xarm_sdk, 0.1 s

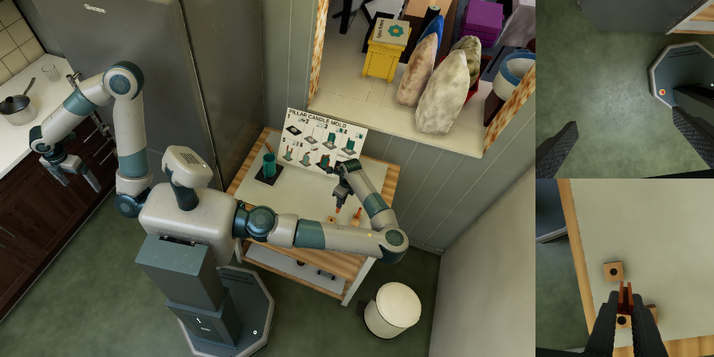R 392 -524 160, 0 0 -100, 89 -46 0, 17. L 99 478 423, 1 0 -100, 0 -100 0, 128. Base. Camera -444 -397 1445, 57 14 -81, 22 -98 -2
right.set_servo_cartesian([392.1, -524.1, 160.1, -179.9, 0.3, 62.4])
right.set_gripper_position(115)
left.set_servo_cartesian([99.0, 477.5, 422.7, -179.9, -0.3, 0.0])
left.set_gripper_position(850)
base.move(0.0, 0.0, 0.0)

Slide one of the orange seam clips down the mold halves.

right.set_servo_cartesian([419.2, -457.1, 179.2, -179.9, -0.2, 49.4])
right.set_gripper_position(0)
left.set_servo_cartesian([98.6, 477.4, 422.7, -180.0, -0.3, 0.0])
base.move(0.0, 0.1, 0.0)
